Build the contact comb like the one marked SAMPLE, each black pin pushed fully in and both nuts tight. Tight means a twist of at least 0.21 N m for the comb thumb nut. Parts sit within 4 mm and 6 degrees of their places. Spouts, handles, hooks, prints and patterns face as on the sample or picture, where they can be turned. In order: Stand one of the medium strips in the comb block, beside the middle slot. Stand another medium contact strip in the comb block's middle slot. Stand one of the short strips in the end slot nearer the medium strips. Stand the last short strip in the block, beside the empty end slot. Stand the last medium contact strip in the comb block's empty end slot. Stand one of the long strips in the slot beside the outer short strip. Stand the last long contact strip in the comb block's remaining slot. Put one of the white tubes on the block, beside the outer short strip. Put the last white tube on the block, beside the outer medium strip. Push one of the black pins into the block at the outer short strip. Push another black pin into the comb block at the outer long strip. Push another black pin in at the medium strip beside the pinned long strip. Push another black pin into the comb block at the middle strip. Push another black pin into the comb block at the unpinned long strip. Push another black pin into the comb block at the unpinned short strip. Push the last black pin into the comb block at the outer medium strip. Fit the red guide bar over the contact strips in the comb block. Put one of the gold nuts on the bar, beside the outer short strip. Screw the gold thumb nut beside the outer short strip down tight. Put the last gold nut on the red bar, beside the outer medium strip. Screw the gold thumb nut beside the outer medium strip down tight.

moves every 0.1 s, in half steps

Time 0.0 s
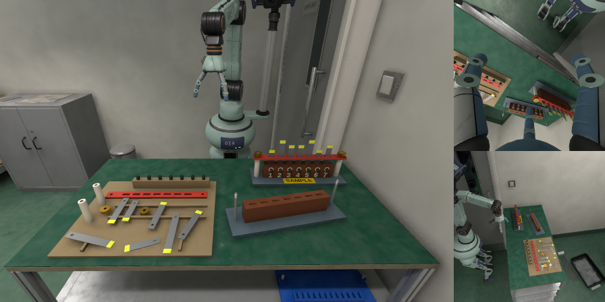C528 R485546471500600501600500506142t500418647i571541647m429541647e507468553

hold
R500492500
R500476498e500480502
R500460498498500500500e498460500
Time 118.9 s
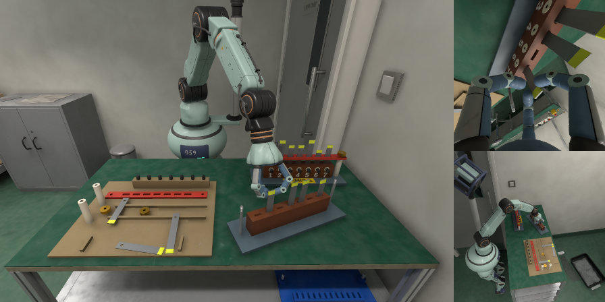C528 R525592362514591462535460415018t500485631i517507632m484507632e483486450

R500510500
R500508500
hold
R500502500
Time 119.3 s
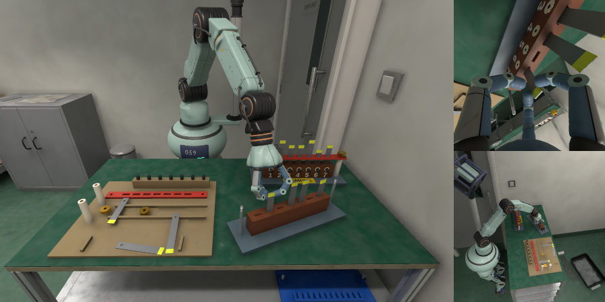C528 R525593362514591462535460415018t500485631i517507632m484507632e484487450

hold
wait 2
Rt500498500i496500498m503501498
Rt500495501i499502499m500503499
Rt500494502i501503501m498504500
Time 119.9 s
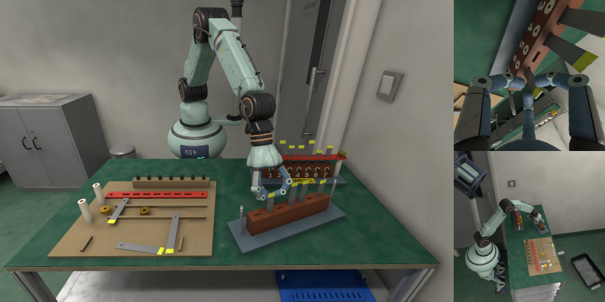C528 R525593362514591462535460415019t500484631i517507632m484507632e484487450

Ri502503501
Ri502503501m498502501
R500498500i501501500
R500490500
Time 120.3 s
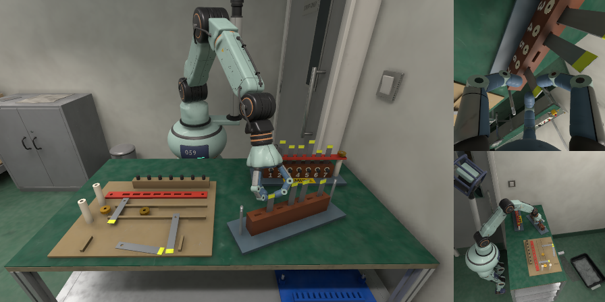C528 R525593362514591462535460415026t500479633i518511633m482511633e484487450

R498478500
R486466502502502498500
R466462504505506495500
R434474507509508494500
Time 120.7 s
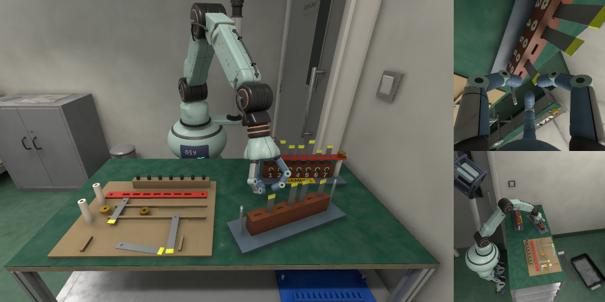C528 R522587363514592463532460414027t500479633i518511632m481511633e481484452

R408490509514512498500
R396504507517512503500
R391512504515512508500
R393518502516510510500
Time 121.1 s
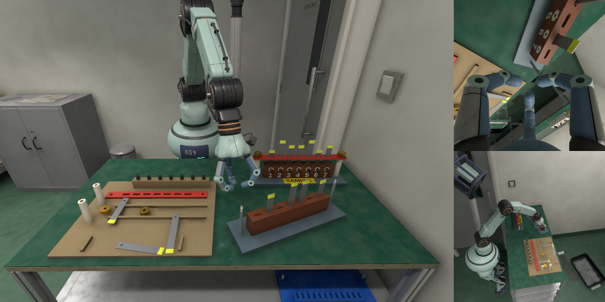C528 R500587365511595472525470408027t500479633i518511632m481511633e471481452

R392518500518508509500t500498500i502501500m498501500
R392520500520508509500
R393520502520508511500
R393518502518506511500
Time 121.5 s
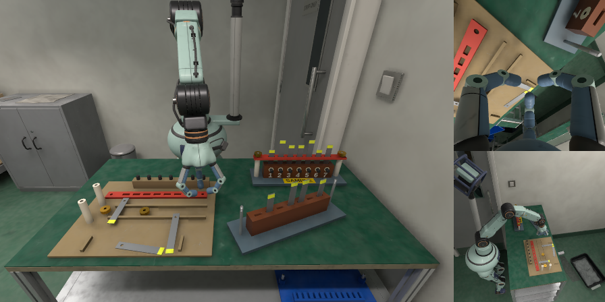C528 R479590365504599484521483404030t500477633i520511632m480512633e464484448

R393520504518506509500
R393518506520506509500
R391518504519504507500
R391520504517506507500
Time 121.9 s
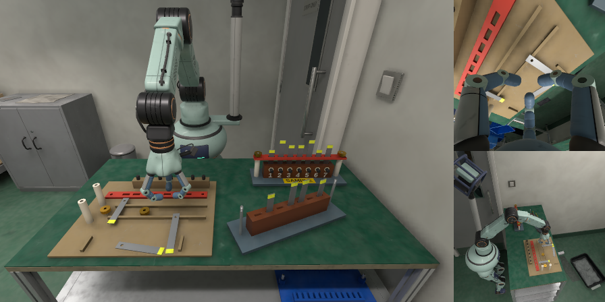C528 R455594367498600498518498402031t500477633i520512633m480512633e455489442

R391522504515508506500
R391524504515510504500
R395524503512512502500
R397524505508514499500
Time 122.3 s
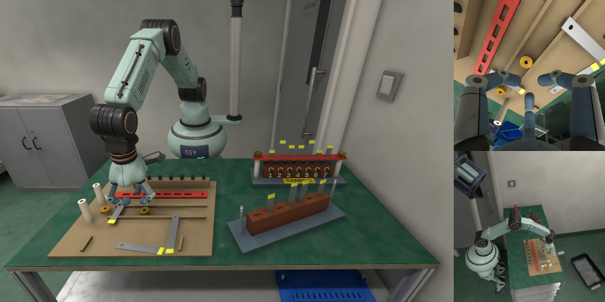C528 R428600368496599511510512401031t500477633i520512633m480512633e444497436

R406528506505516495500
R432536503503512495500
R462538502500508498500
R484524501
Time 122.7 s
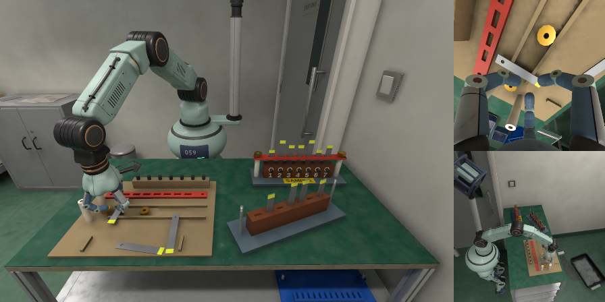C528 R413607369500599514501514401031t500477633i520512633m480512633e434505434

R496508501
hold
R502500500500500500500
R500502498
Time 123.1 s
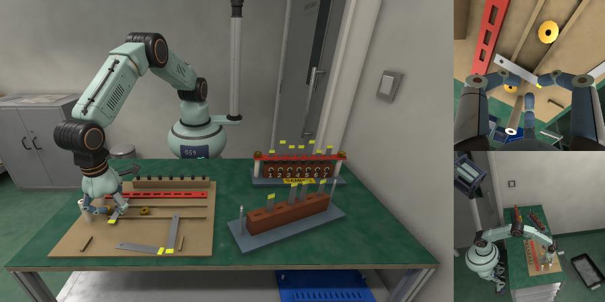C528 R412608369500599514501514401031t500477633i520512633m480512633e434505433

R498512498
R495522497
R496526499
R498526500
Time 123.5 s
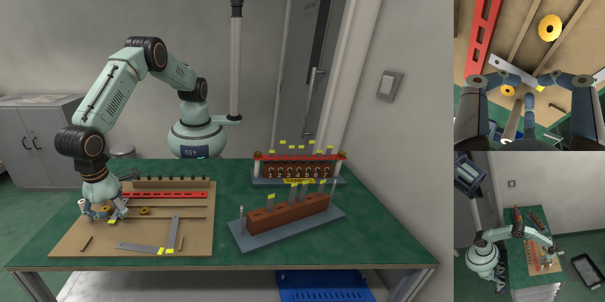C528 R412612368500599514501514401031t500477633i520512633m480512633e433508432

R500520500
R502514500
hold
R500502500502500500500
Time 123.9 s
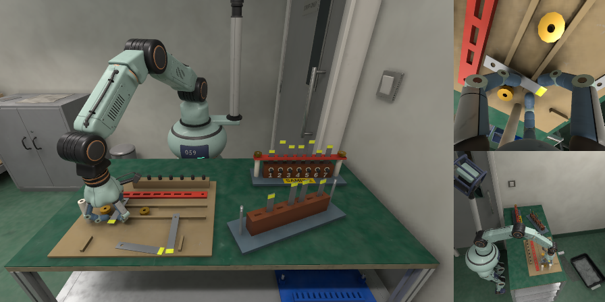C528 R412615368500599514501514401031t500477633i520512633m480512633e433509431

Rt500502500i499499500m501499500
Rt500506500i496498500m505497500
hold
Ri496498500m505497500
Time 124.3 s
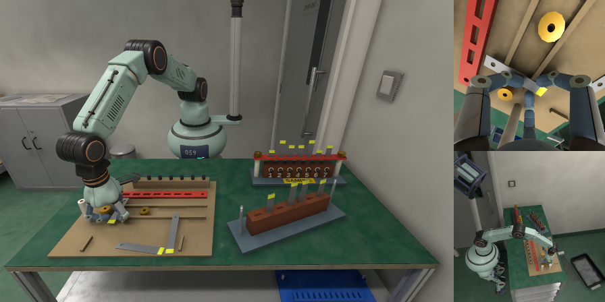C528 R412615368500599515501515401022t500482633i517510633m483510633e433510431

Rt500503500i496497500m504498500
Rt500500499i497498498m503498498
Rt500501498i496498497m504498496
hold
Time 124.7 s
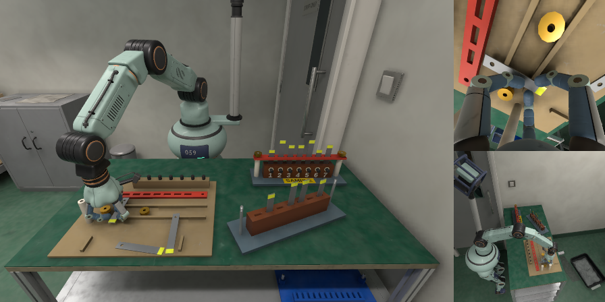C528 R412615368500599515501515401020t500483631i517508632m484508633e433510431

hold
Rm505499498
hold
hold
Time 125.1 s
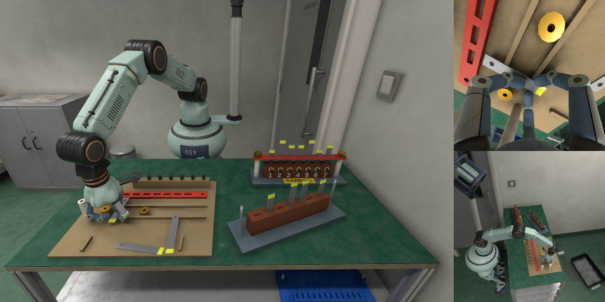C528 R412615368500599515501515401019t500484631i517508632m484507632e433510431

hold
hold
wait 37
R500496500
R500490502
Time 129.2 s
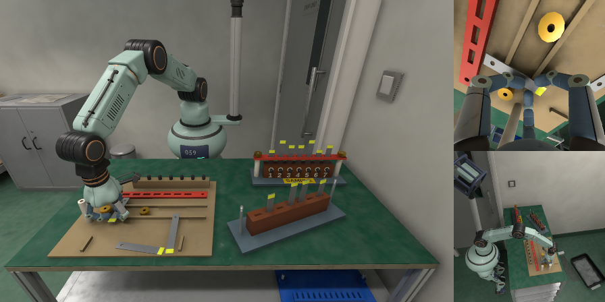C528 R412615368500599515501515401019t500484631i517508632m484507633e433510431

R501484504
R499476506
R500468510
R500462514
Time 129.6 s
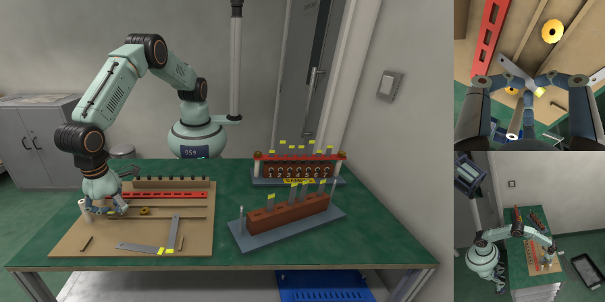C528 R412609370500599514501514401019t500484631i517508632m484507633e434506433

R499460520
R498460527
R499464531
R499468533500500500500
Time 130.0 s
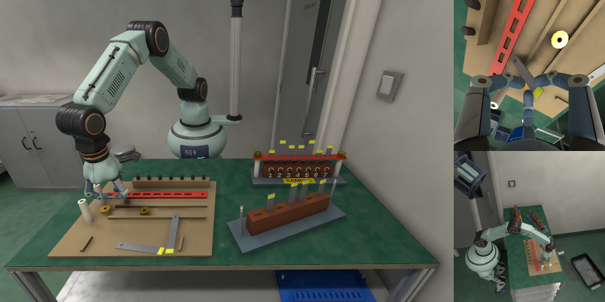C528 R412601376500599514501514401019t500484631i517508632m484507633e434497438

R501476528
R500482526
R499490518
R499494508
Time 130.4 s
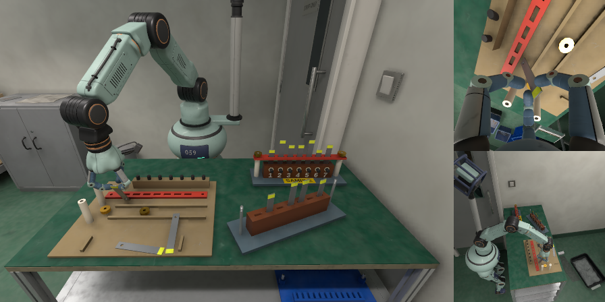C528 R412597381500599514501514401019t500484631i517508632m484507633e435491443

hold
hold
hold
hold
R514484498500498500500
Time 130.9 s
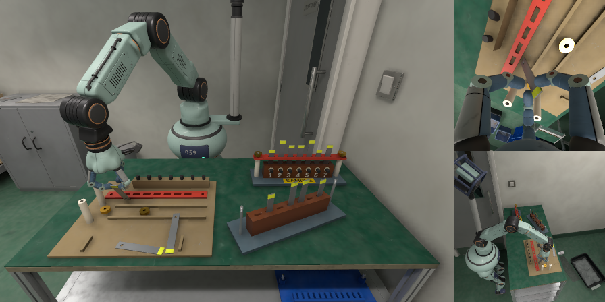C528 R412597381500599514501514401019t500484631i517508632m484507633e435491443

R533468492500494502500i495499497m506499497
R561468490498490502500t500501500i494499497
R585476486496488501500
R597478484494486501500
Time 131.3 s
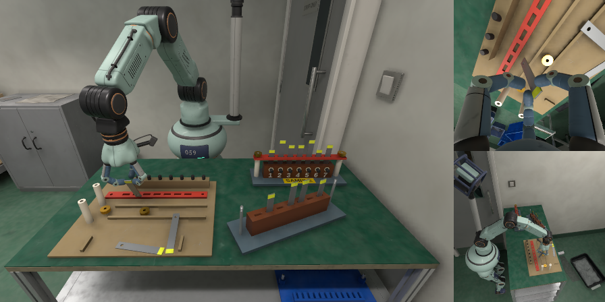C528 R427591378498599512509512401019t500485631i517508632m484507633e442487445

R601476483492484499500
R601478485491486497500
R601480483489486496500
R601480483487488496500
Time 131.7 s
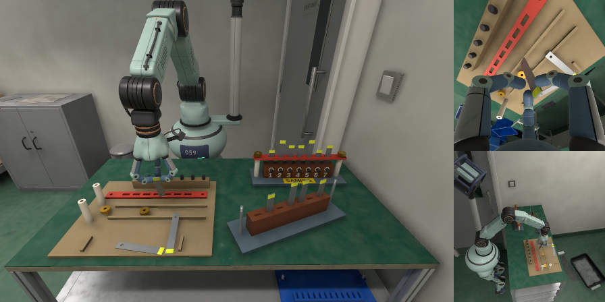C528 R449586375498600504520505402018t500485631i517508632m484507633e452483448

R605480485487488496500
R605480485485488494500
R603482483485488492500
R599482484485488492500
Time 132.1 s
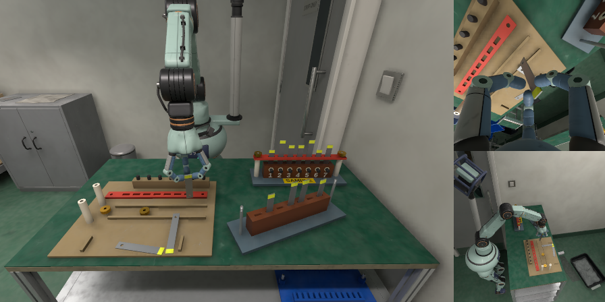C528 R472582371502600493528493404018t500485631i517508632m484507633e461480451

R601480483485490492500
R603480485484492490500
R601482485484492490500
R601482485482494491500
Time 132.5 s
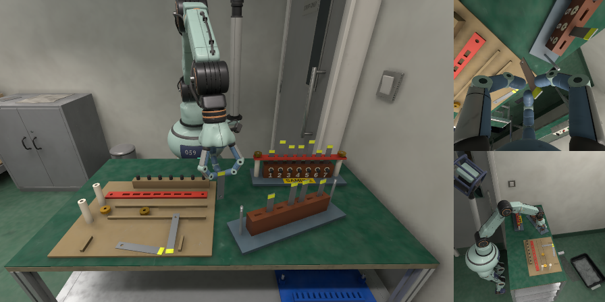C528 R495578367508598482534480408018t500485631i517508632m484507633e468479454

R601484483482496491500
R595486476481496493500
R586488467479494495500
R558506470483494497500
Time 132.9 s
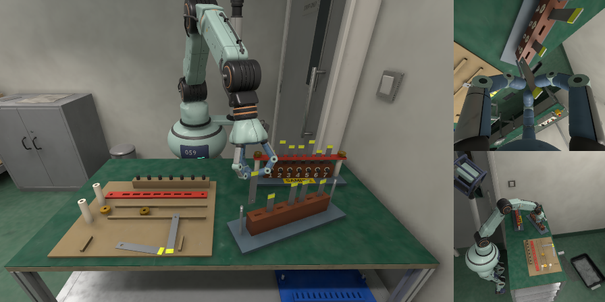C528 R513575362512594470535467412018t500485631i517508632m484507633e476480454

R533522478488496498500
R512520490
R504506497
hold
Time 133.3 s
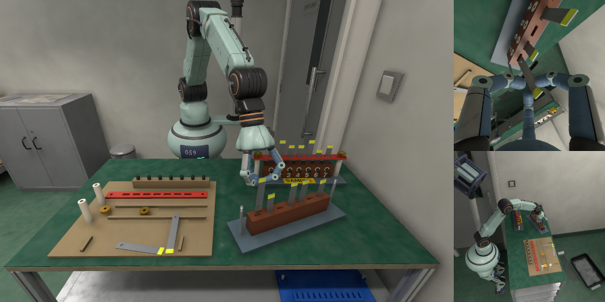C528 R517578359514593465537462415018t500485631i517508632m484507633e478482452

hold
hold
R498502498498502498500
R498506498496504499500
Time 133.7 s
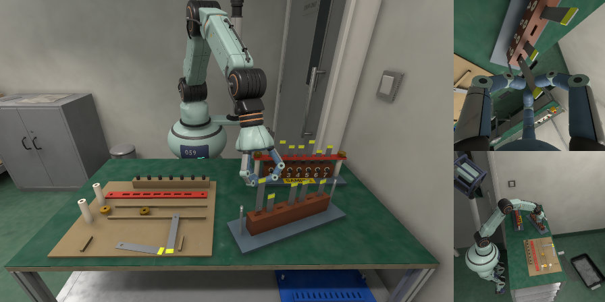C528 R517579358514592464535461415018t500485631i517508632m484507633e478482452

R498510500495504497500
R498510500
R498508500498502498500
R500506500
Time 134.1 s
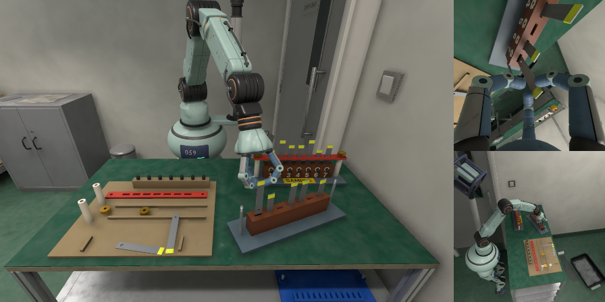C528 R517581358515591461533458415018t500485631i517508632m484507633e478482453

R500508502
R500510500
R500510500
R500510500
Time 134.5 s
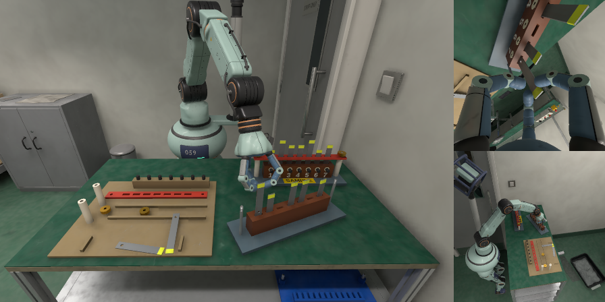C528 R517583358515591461533458415018t500485631i517508632m484507633e478483452

R500510500
R500510500
R498510500
R498510500
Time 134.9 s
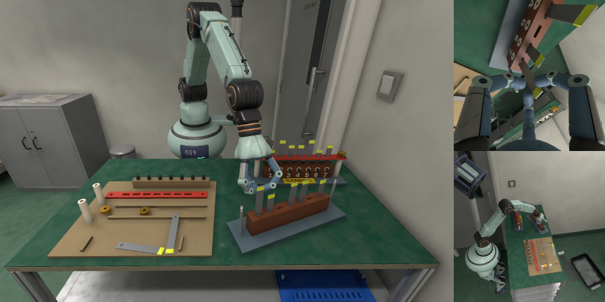C528 R517585358515591461533459415018t500485631i517508632m484507633e478484451

R500510500
R500510500
R500510500
R500510500
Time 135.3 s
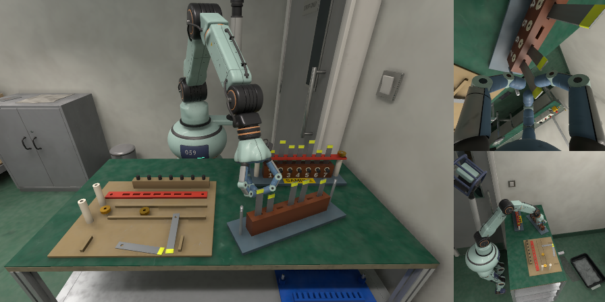C528 R517587358515591461533458415018t500485631i517508632m484507633e478484450

R500510500
R500508500
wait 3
Rt500499500i495499497m505499497
Rt500497500i497500498m503501498
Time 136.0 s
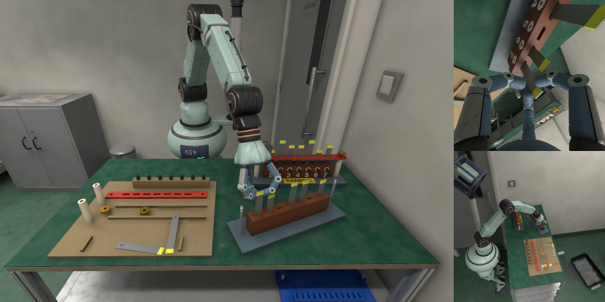C528 R517589358515591461533458415018t500485631i517508632m484507633e479485450

Rt500495502i500502500m499503500
Rt500495502i502503501m498504500
Ri502503501
Rm498502500
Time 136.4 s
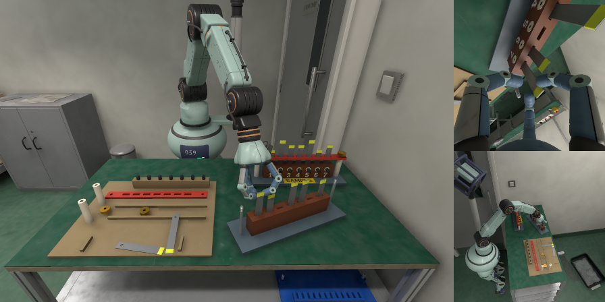C528 R517589358515591461533458415024t500480632i518510632m483510632e479485450

R500496500
R500488500m499500500
R498474500t500489501i508505500m491505500
R490462504502500502500t500486506i519511513m481511513
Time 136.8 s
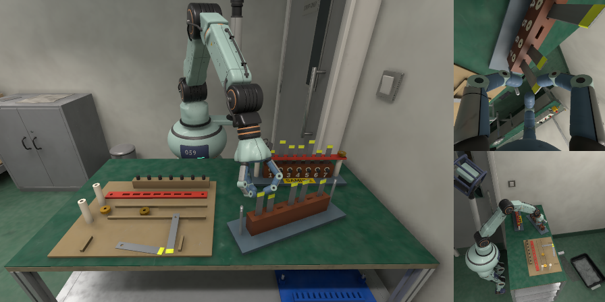C528 R517586358515591461533458415030t500477633i520511633m480512632e478484451

R472460503507500505500t500480513i515509512m485509513
R443472501514498510500
R421486499516498513500t500493507i505503504m495502504
R410504493515498518500t500498502
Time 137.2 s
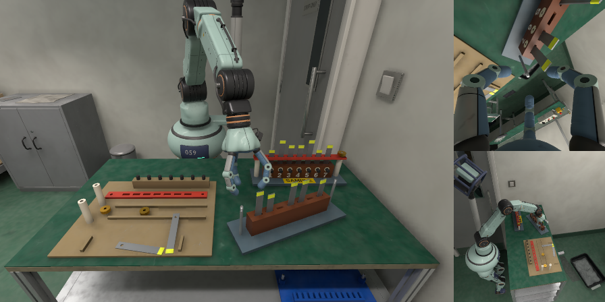C528 R508580359510594468536466413067t500458645i535520645m465521645e474482452

R407522487515496520500m498501501
R406532485517494519500t500498500
R406536485517494519500
R408536485517492519500
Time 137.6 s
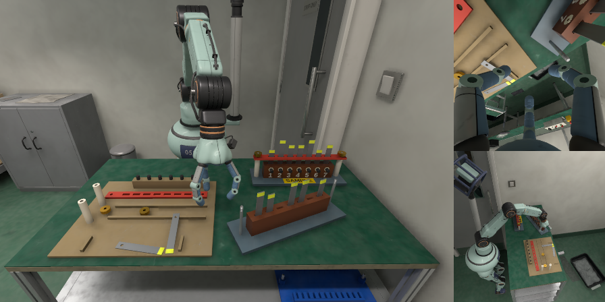C528 R487584357498598480543482411071t500457646i538522647m462522646e469487445

R411538487517492517500
R413540486515492518500
R417544487515490518500
R423548490515490518500
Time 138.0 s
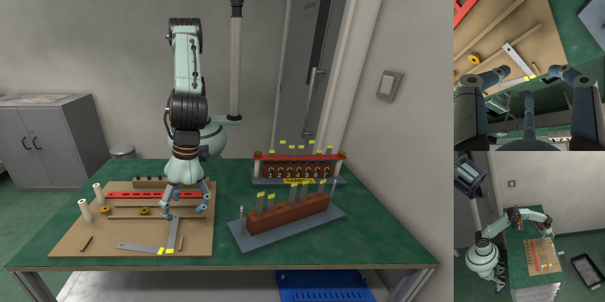C528 R465594354485599493550502414072t500456647i538522647m462522646e464497436

R440550492512492514500
R465550496508494509500
R486540498503496506500
R496520499
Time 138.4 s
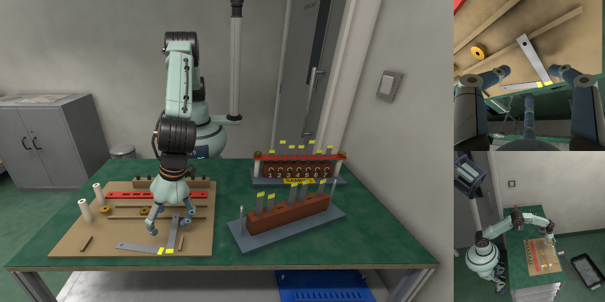C528 R455604353478597499554512417072t500456647i538522647m462522646e462505431

R500504500
hold
hold
R495512497
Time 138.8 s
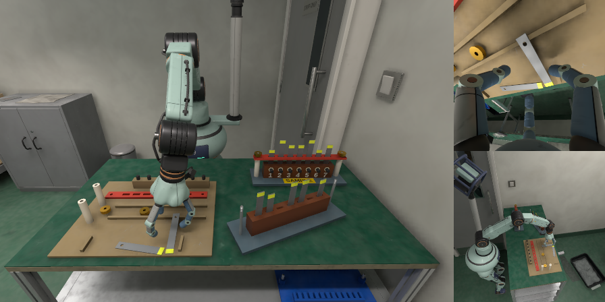C528 R455605353477597499554512417072t500456647i538522647m462522646e462505431

R491524495500502498500
R491528497
R496524499
R500518500
